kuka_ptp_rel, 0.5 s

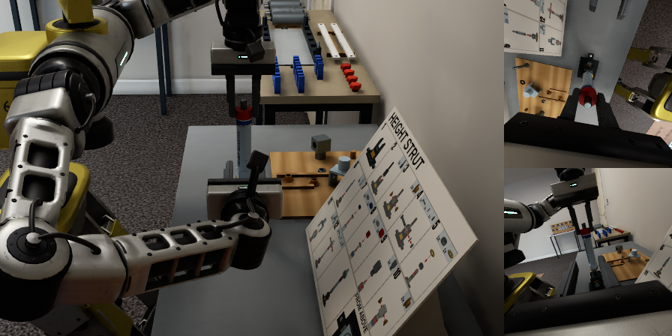R joints 12 77 -34 119 -13 54 -106, 321 -152 205, 1 100 0, 100 -1 0, 37. L joints 109 15 -87 109 -70 92 4, 322 -6 251, 0 0 -100, -100 1 0, 31. Torso joints 334. Base. Camera 308 -1038 669, 3 89 -46, 100 -3 0

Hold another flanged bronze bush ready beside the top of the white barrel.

L: PTP_REL {A1 0.95, A2 -0.07, A3 1.01, A4 -0.83, A5 1.24, A6 1.10, A7 -0.31}
L: GRIP(40.6)
